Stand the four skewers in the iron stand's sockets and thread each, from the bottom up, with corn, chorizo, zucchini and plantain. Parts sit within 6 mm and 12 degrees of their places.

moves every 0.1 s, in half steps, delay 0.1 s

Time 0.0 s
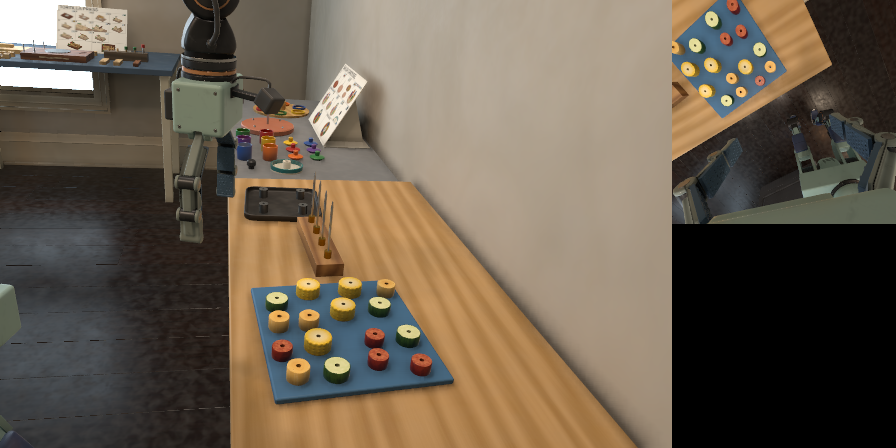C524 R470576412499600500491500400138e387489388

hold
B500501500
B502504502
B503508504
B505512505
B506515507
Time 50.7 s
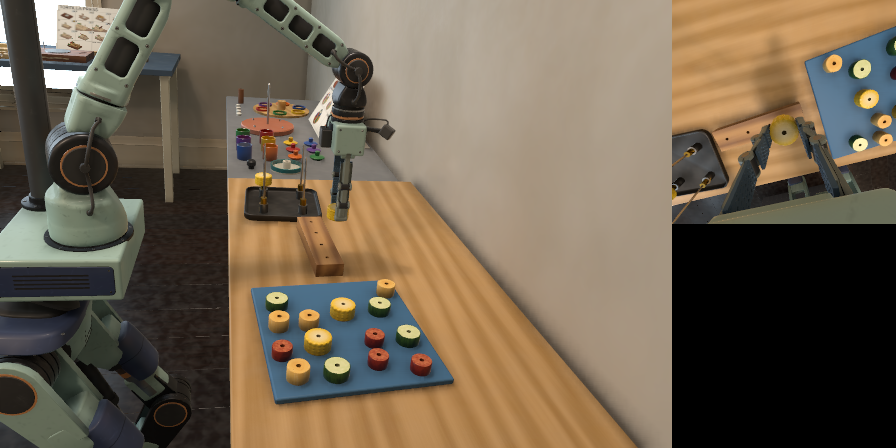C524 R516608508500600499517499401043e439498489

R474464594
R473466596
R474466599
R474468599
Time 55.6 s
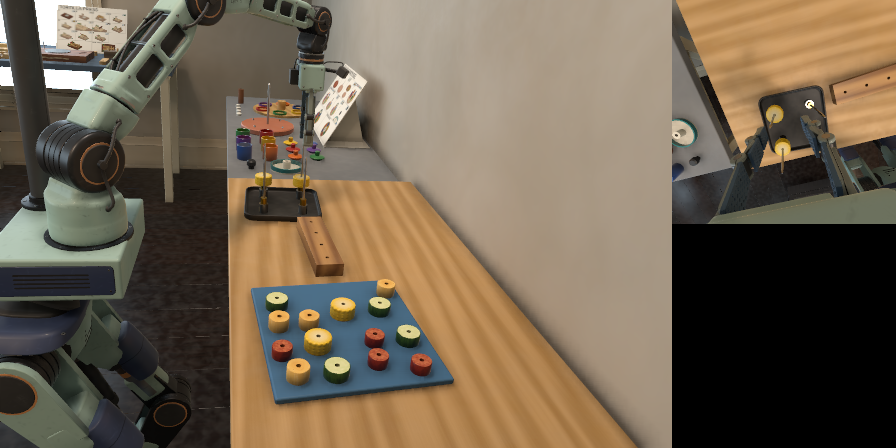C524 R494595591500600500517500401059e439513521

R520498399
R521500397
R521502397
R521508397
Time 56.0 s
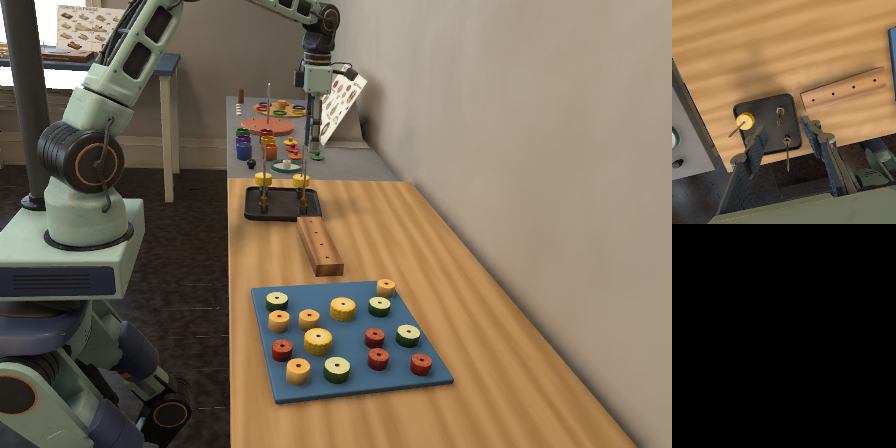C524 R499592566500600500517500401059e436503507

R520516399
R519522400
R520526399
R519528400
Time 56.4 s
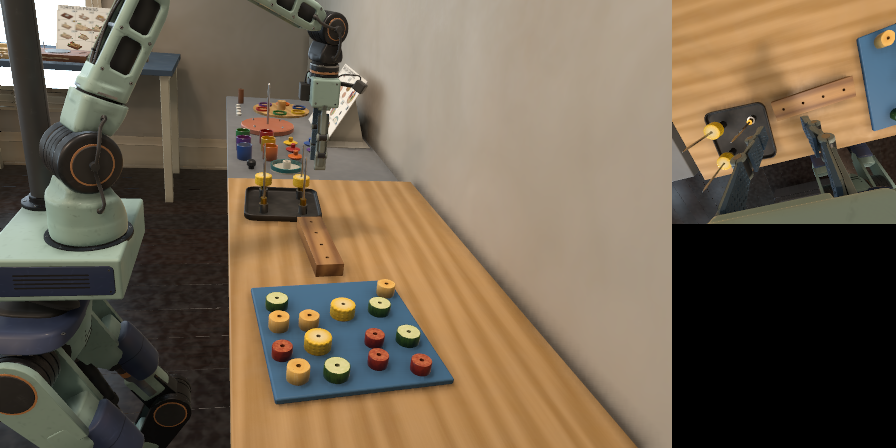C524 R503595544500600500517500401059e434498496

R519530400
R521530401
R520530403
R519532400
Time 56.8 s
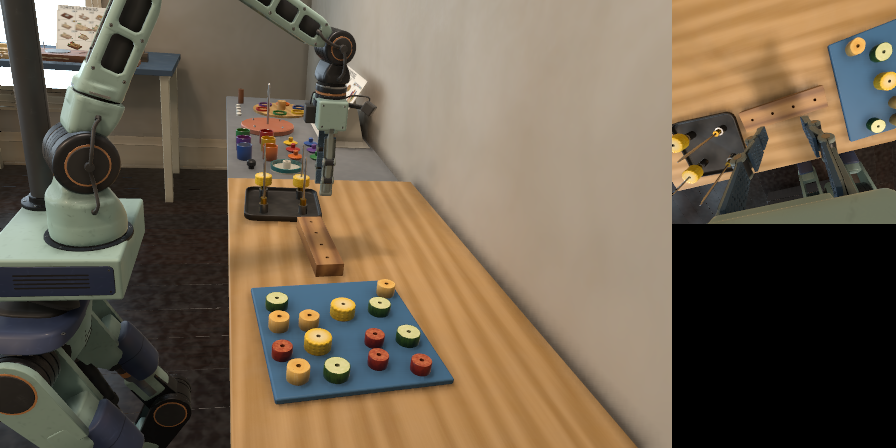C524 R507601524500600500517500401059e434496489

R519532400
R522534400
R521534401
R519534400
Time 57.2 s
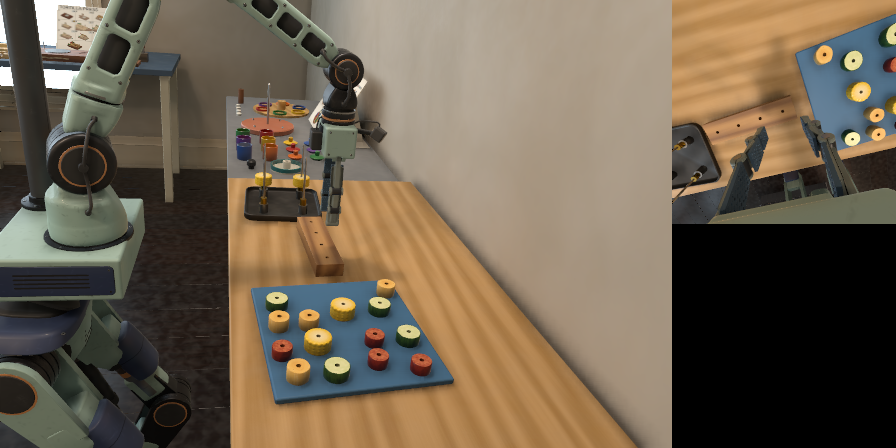C524 R512609500499600500517500401059e437496484

R519534400e525510485
R520532403
R520534403
R519534402
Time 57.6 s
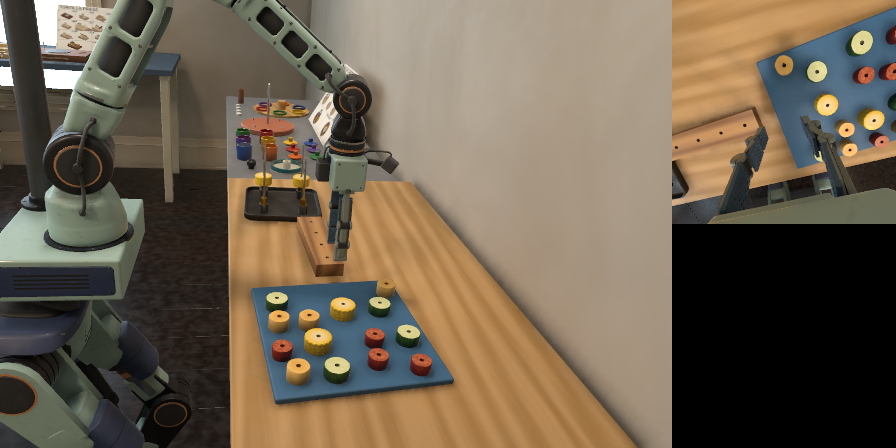C524 R515615481499600500517500401059e443498480

R516534412
R513530433
R508520460
R504510482
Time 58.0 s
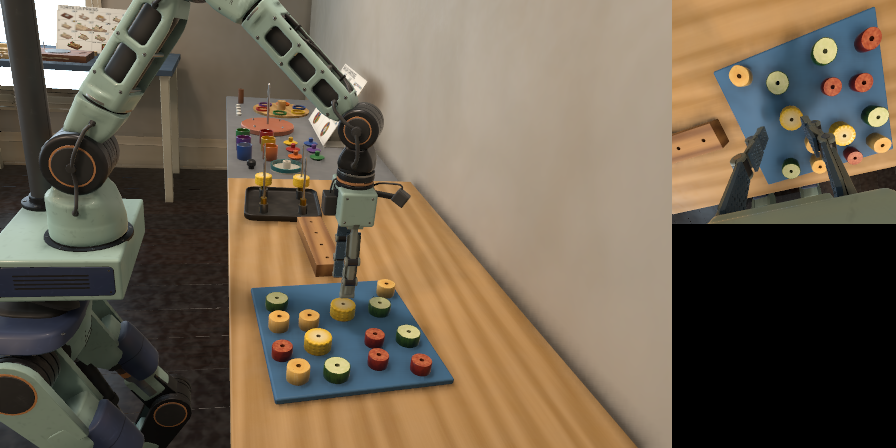C524 R519624460499600501517501401059e450502474

hold
hold
R499520502
R500542500500502500500
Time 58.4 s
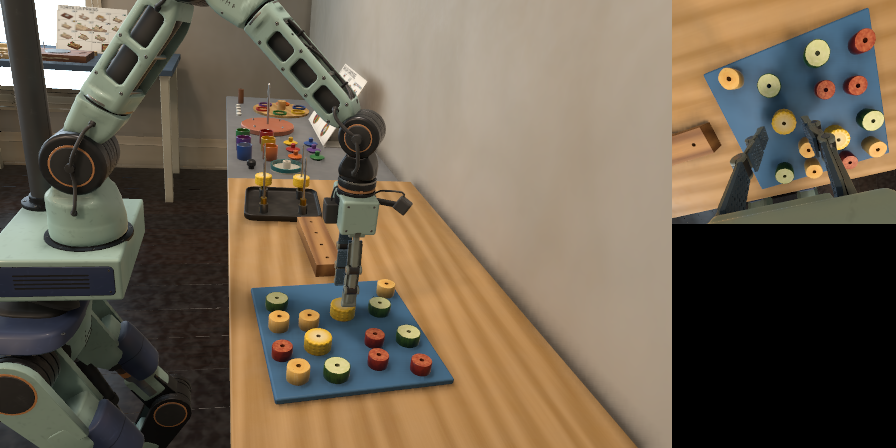C524 R520625457499600500517500401059e451502473

R500546500
R500534500
R499518502
hold
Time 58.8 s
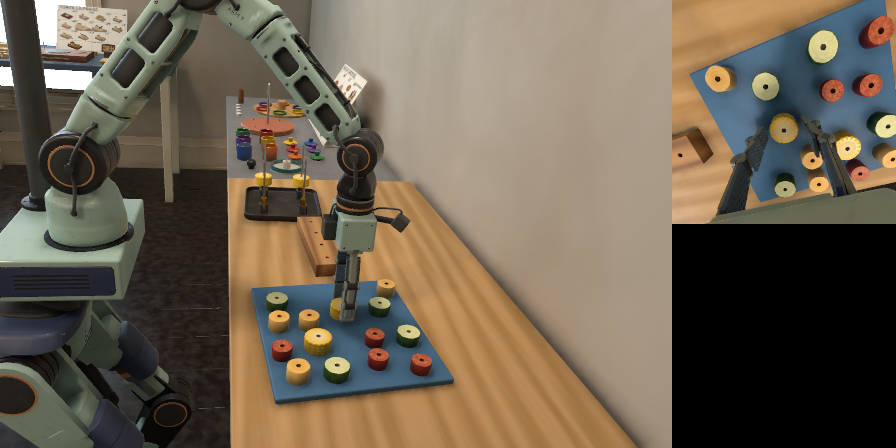C524 R520633457499600500516500401059e456505473

hold
hold
R500500500500500500479
hold
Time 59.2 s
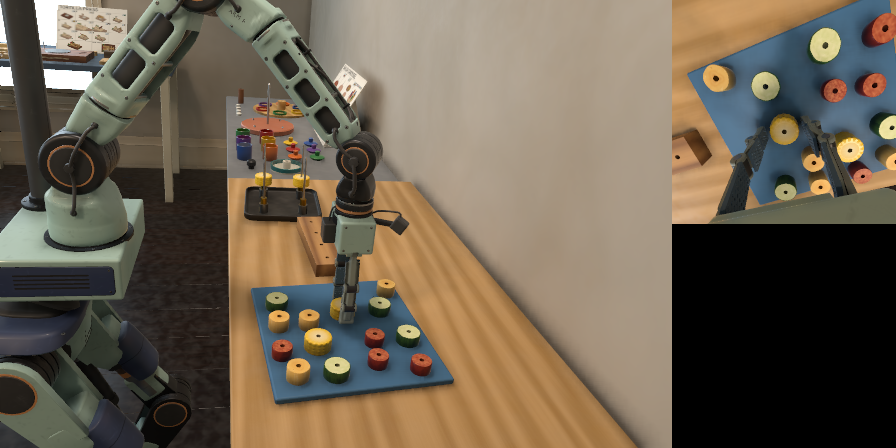C524 R520634457499600500516500401060e456506473

hold
hold
hold
hold
R500484500
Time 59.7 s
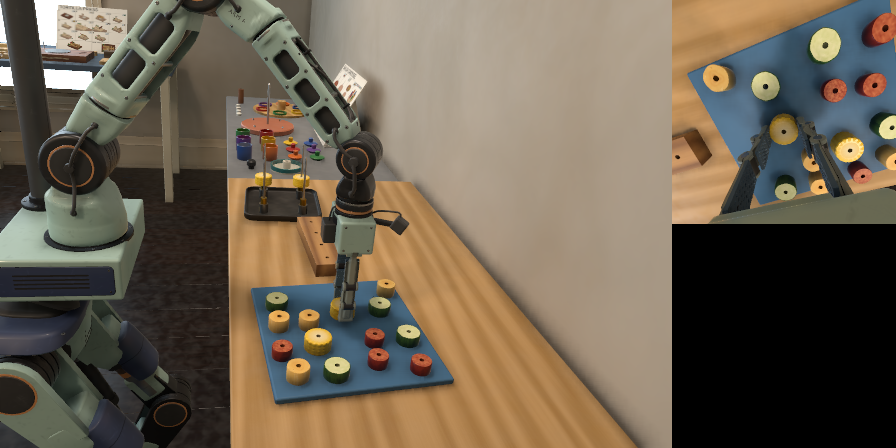C524 R520634457499600500516500401044e456506473

R500454500500500500490
R494432517
R479426548
R467436573
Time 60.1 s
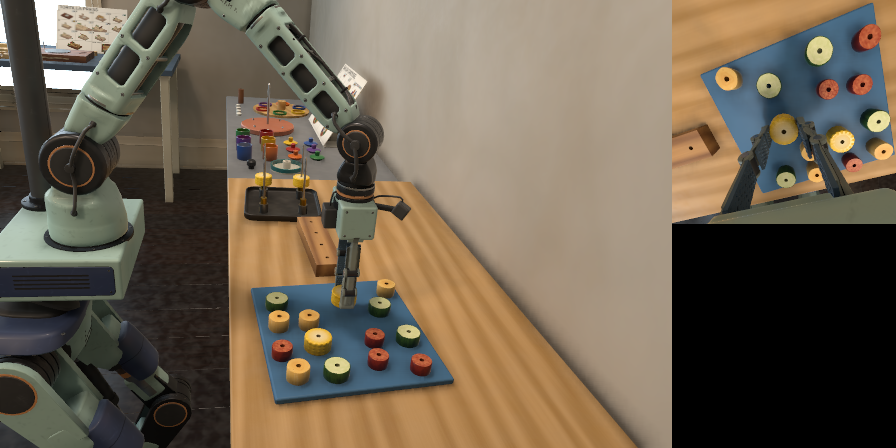C524 R519625459500600500516500401044e451502474

R459454589
R456468594
R456468599
R456468599
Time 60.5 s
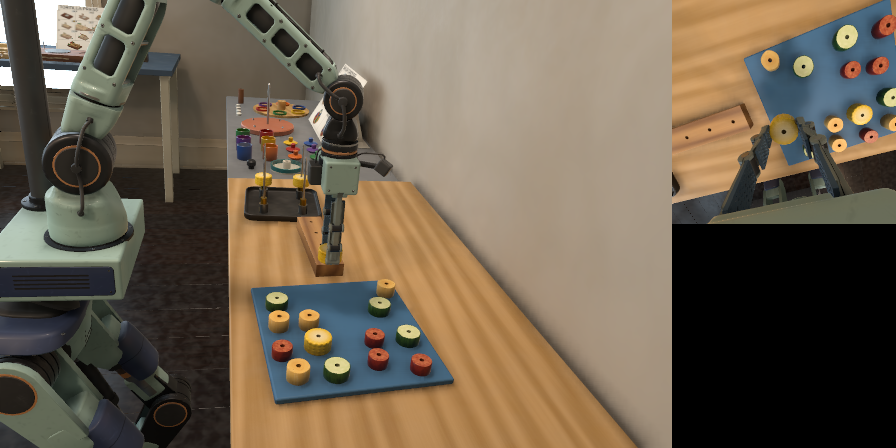C524 R511614477500600500516500401044e437496478

R454470600
R457470597
R456470599
R455470598
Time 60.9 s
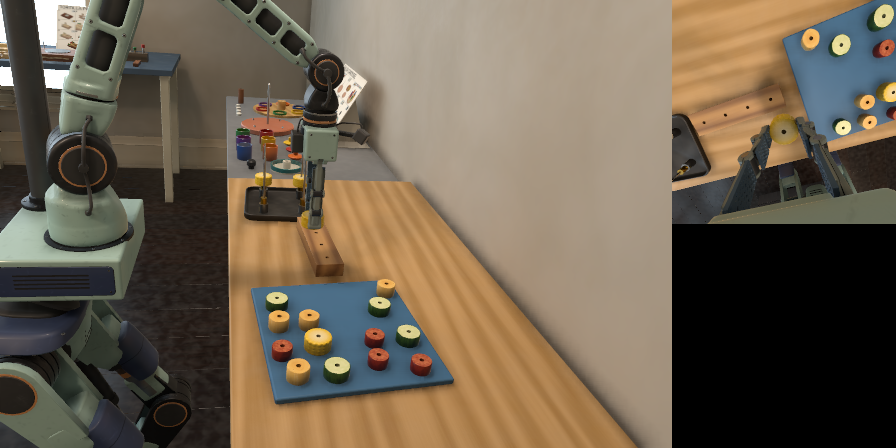C524 R501607499500600499516499401044e428492481

R455470598
R456470599
R456470601
R456472601
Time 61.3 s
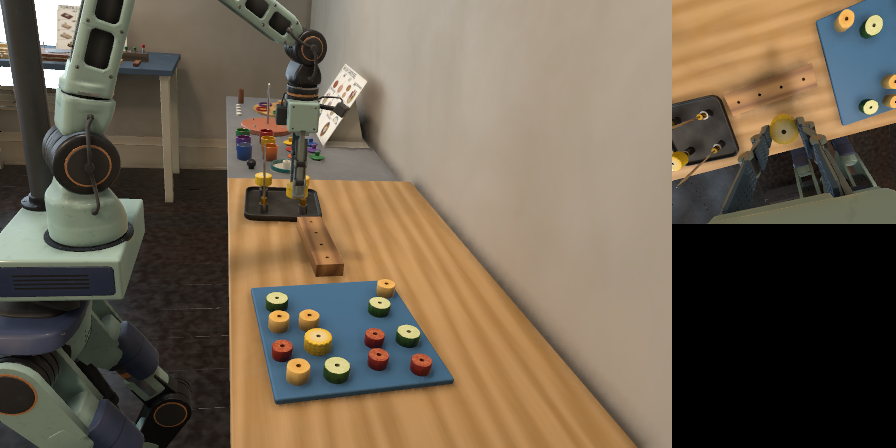C524 R492600520500600499516499401044e422491483

R456472601
R456474599
R456476599
R454484600
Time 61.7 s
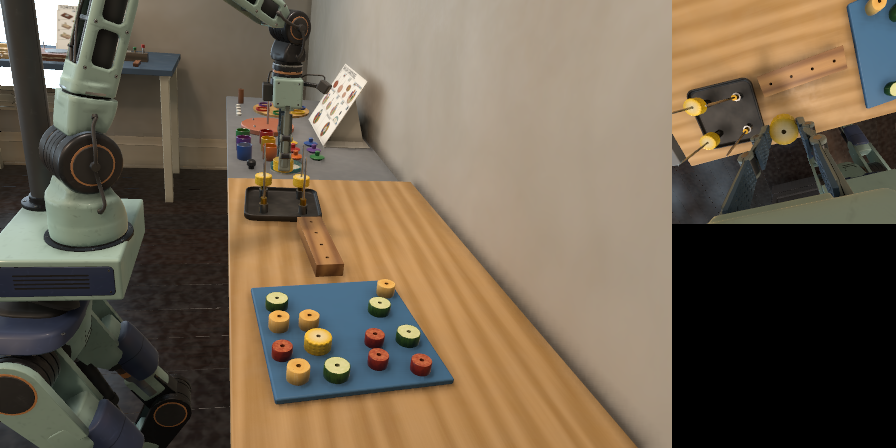C524 R482594543500600499516499401044e421492488

R454494600
R460504592e505514549
R469516569
R482516542
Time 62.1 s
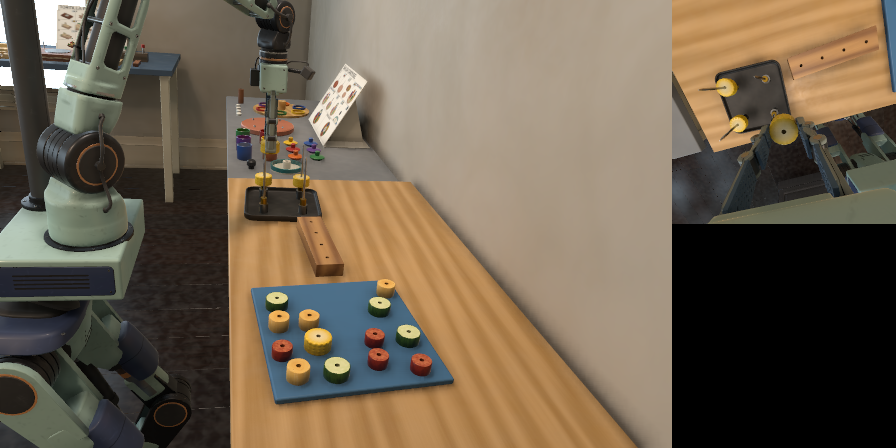C524 R472593564500600499516499401044e423495497

R492508516
R499502502
hold
hold
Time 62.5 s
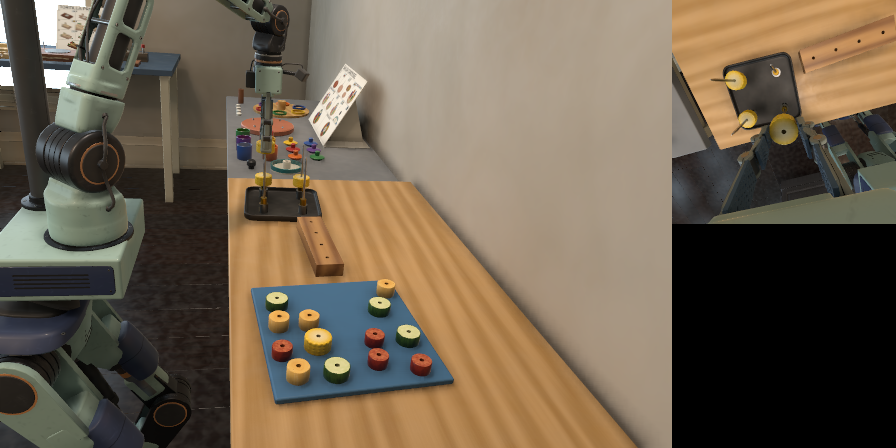C524 R470595570500600499516500401044e423496501

hold
R501514498
R501530498
R500542500
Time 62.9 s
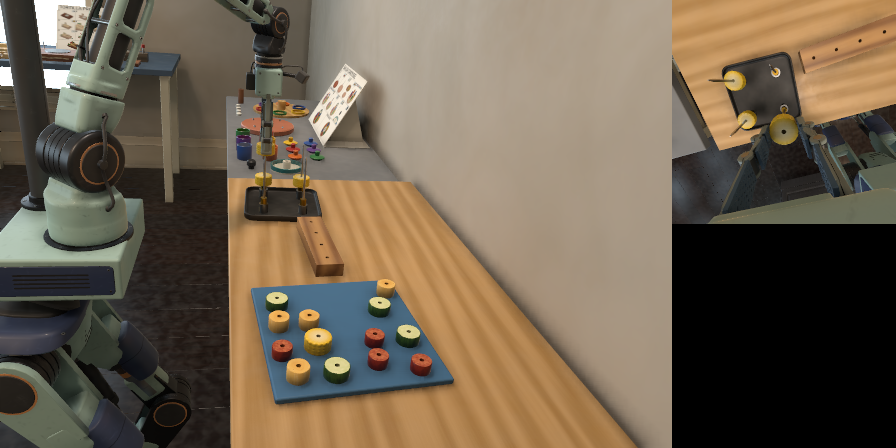C524 R470596569500600500516500401044e424496501

R500550500
R500566500
R500578500
R500582500
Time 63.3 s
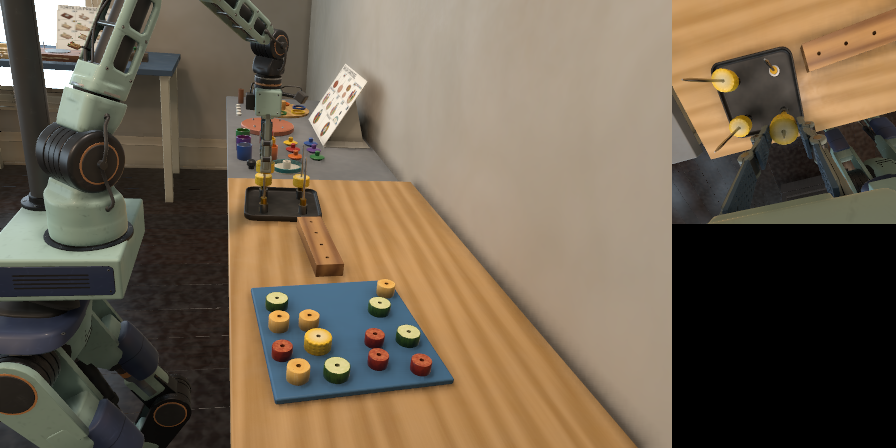C524 R470608569500600499516499401044e426498504

R500578500
R500558500500498500500
R498536499
R500516500
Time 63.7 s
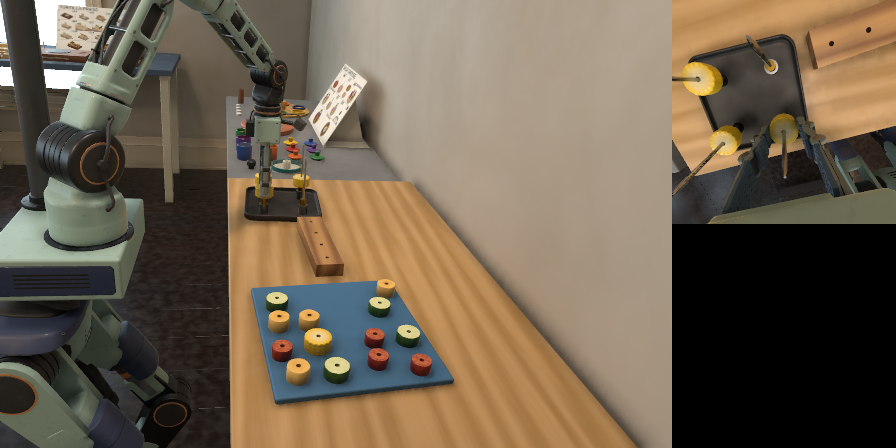C524 R470625569499600499517499401044e430502510

hold
hold
R500504500500500500516
hold
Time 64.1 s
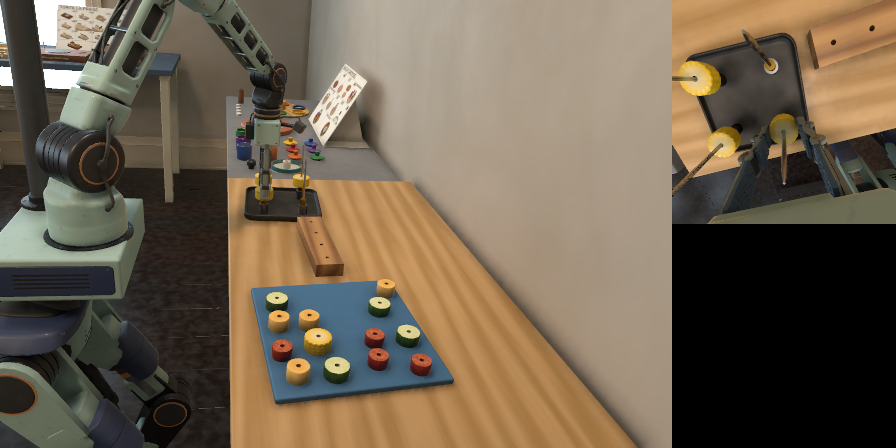C524 R470626569500600499517499401044e431503511

hold
hold
R500482500
R500454500
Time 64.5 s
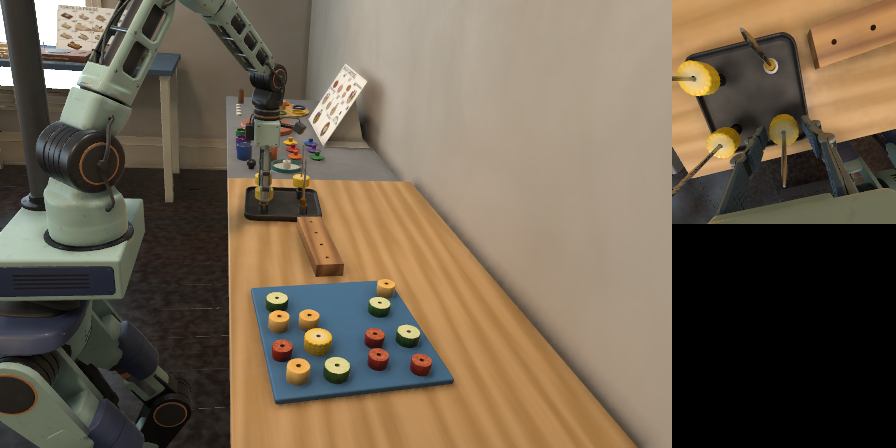C524 R470626569499600499517499401060e431503511

R500422500
R500402500
R503392490498502499500
R506396474
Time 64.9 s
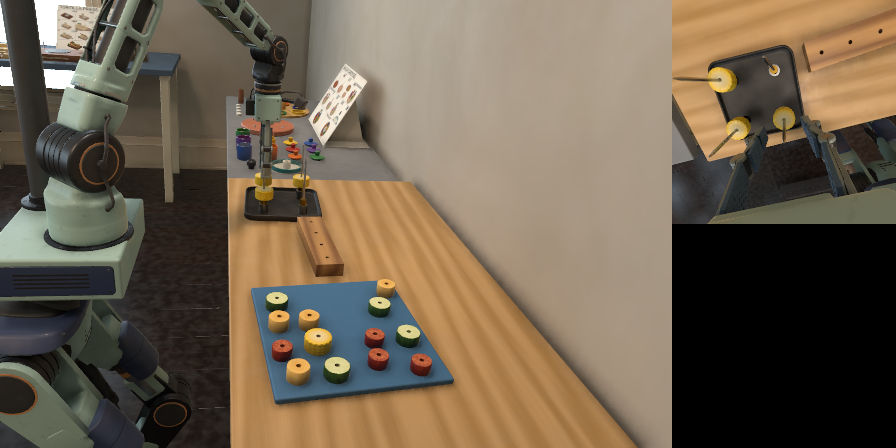C524 R470608569500600500517500401060e427499505

R514418449499506502500
R524450418499510502500
R531480399499510502500
R531504395500510500500
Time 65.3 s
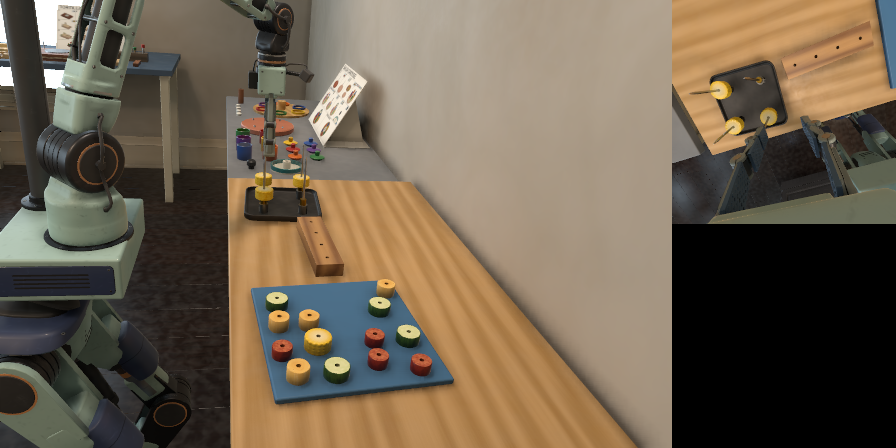C524 R474592555500600500512500401060e421493494

R531518395498512499500
R532522393498514499500
R532524393497514501500
R531526395497514501500
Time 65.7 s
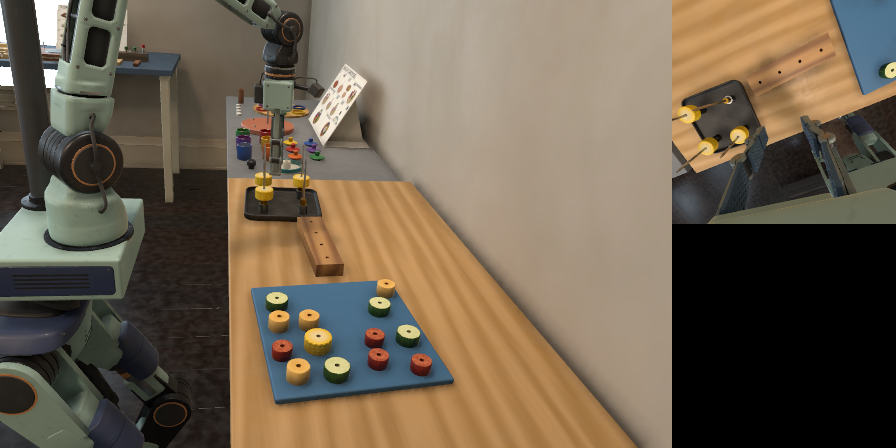C524 R480596535500600500503500400060e417490484

R531526395498514499500
R531526395498514499500
R531526395498514499500
R530528397500514500500
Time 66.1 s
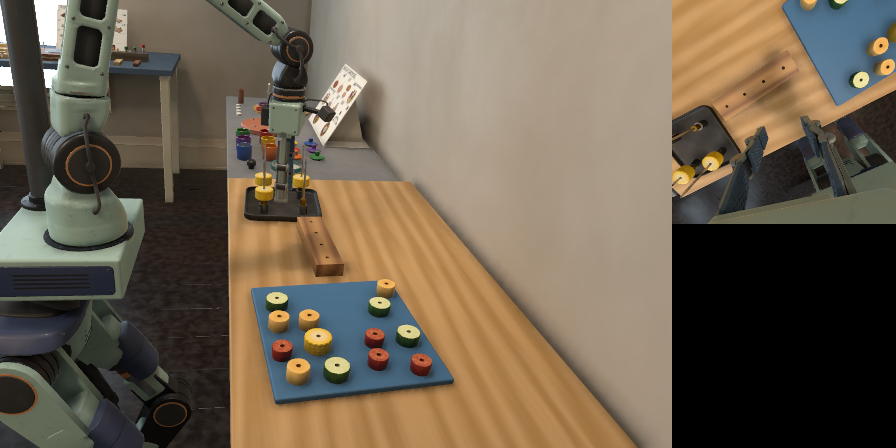C524 R486601512499600500493500400060e417489479

R530528397500514500500
R530526397498516499500
R531528395498516499500
R532528393498514499500
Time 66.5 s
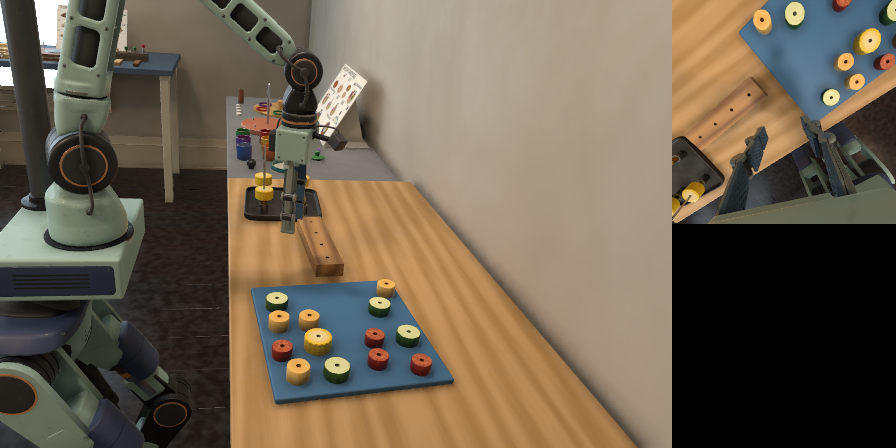C524 R494608486499600500480500402060e420490476

R531528395498514499500
R530528397498514499500
R530528397498512499500
R531526395498512499500
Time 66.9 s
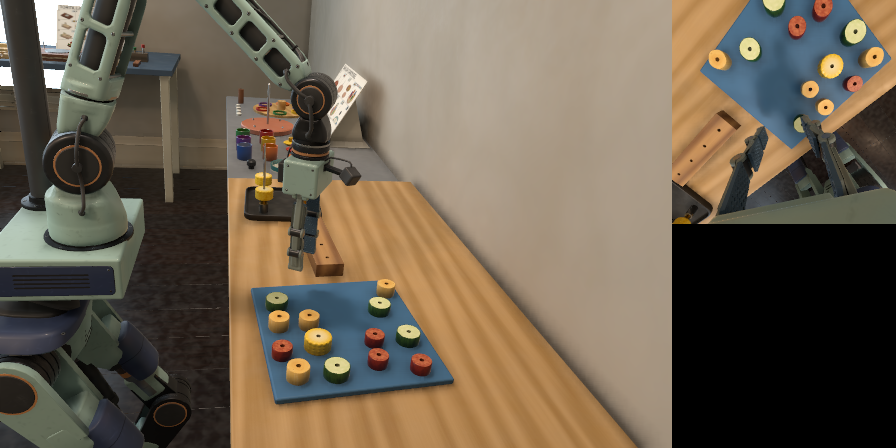C524 R500614463499600501470500405060e429492475

R529530394498512499500e559524489
R530532397498510499500
R527530408498508499500
R520528427498506499500
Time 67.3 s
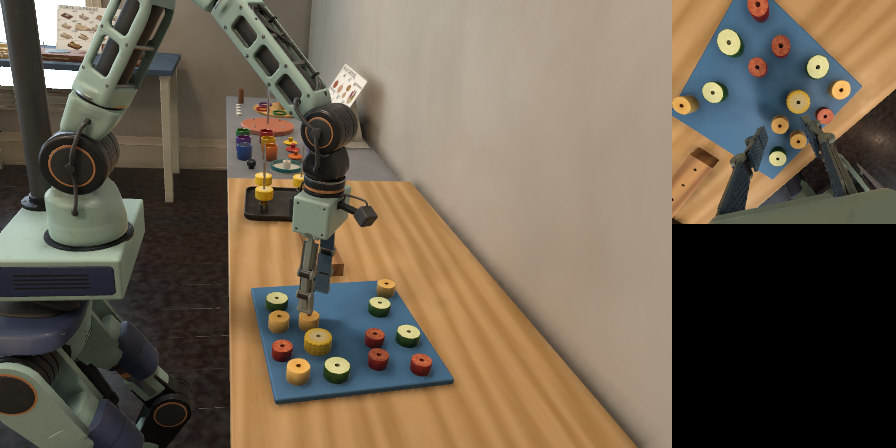C524 R506620443499600500463500407060e443497472

R513520455498504499500
R506510483
hold
hold
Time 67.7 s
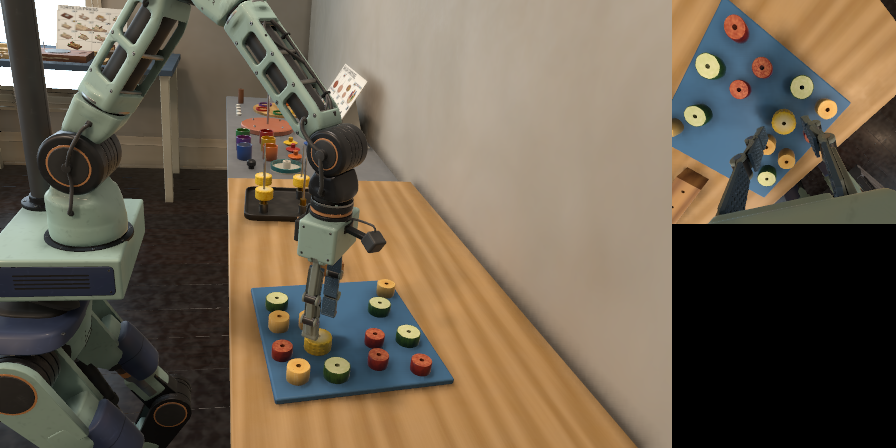C524 R509625432499600500460500408060e450501468

R500498500
hold
R500504500
R500522500
R500540500
